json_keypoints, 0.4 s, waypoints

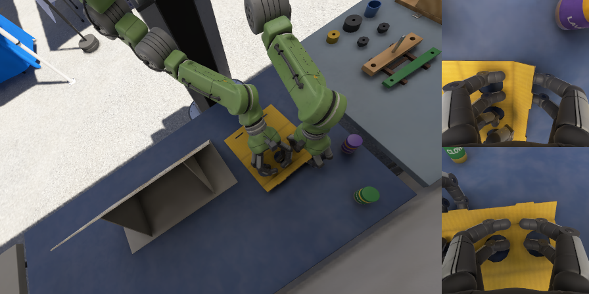R 620 -37 13, 67 0 -74, 0 -100 1, 12, tips 18 -14 131, 18 14 131, -18 20 130, -18 -17 129. L 630 70 3, 6 0 -100, 99 9 6, 29, tips 18 22 131, 18 -23 132, -18 -23 132, -18 23 131. Base. Camera 755 -153 655, -43 0 -90, 49 84 -23
{"right": {"points": [540.1, -36.7, 102.0, 620.4, -21.5, 12.7, 620.5, -53.1, 13.0], "thumb": [18.4, -13.8, 130.8], "index": [18.4, 13.8, 130.5], "middle": [-18.4, 20.5, 130.3], "ring": [-18.4, -16.5, 129.1]}, "left": {"points": [622.1, 69.7, 122.8, 653.9, 72.2, 4.5, 605.1, 67.6, 1.5], "thumb": [17.8, 22.4, 131.3], "index": [18.4, -22.7, 131.7], "middle": [-18.4, -22.9, 131.8], "ring": [-18.4, 22.8, 131.2]}, "base": [0.0, 0.0, 0.000]}

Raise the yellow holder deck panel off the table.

{"right": {"points": [540.3, -37.7, 88.7, 620.7, -22.6, -0.5, 620.4, -54.3, -0.5], "thumb": [18.4, -14.1, 131.2], "index": [18.4, 13.7, 131.1], "middle": [-18.4, -11.5, 111.3], "ring": [-18.4, 10.4, 116.1]}, "left": {"points": [616.5, 68.7, 122.7, 635.6, 70.5, 3.3, 605.2, 67.6, 2.3], "thumb": [18.9, 12.4, 127.1], "index": [18.4, -9.4, 124.4], "middle": [-18.4, -10.4, 125.4], "ring": [-18.4, 10.4, 125.1]}, "base": [-0.1, -0.1, 0.000]}
